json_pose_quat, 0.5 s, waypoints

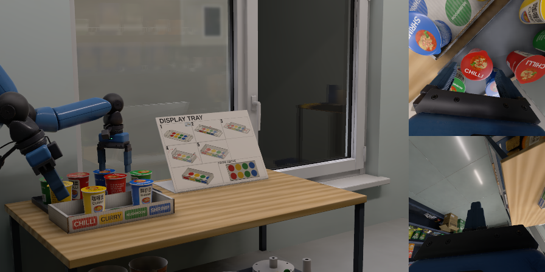R 347 -261 1022, 44 0 -90, 0 100 0, 0. L 557 383 938, 0 0 -100, -81 59 0, 88. Base. Camera 291 -1612 1357, 28 95 -16, 96 -29 -2
{"right": {"position": [0.347, -0.261, 1.022], "rotation": [0.223, 0.000, 0.975, -0.002], "gripper": 0.000}, "left": {"position": [0.557, 0.383, 0.938], "rotation": [0.001, 0.452, -0.892, -0.001], "gripper": 0.088}, "base": [0.000, 0.000, 0.000]}

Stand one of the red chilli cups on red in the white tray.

{"right": {"position": [0.347, -0.261, 1.023]}, "left": {"position": [0.557, 0.383, 0.906], "rotation": [0.002, 0.452, -0.892, -0.001]}}
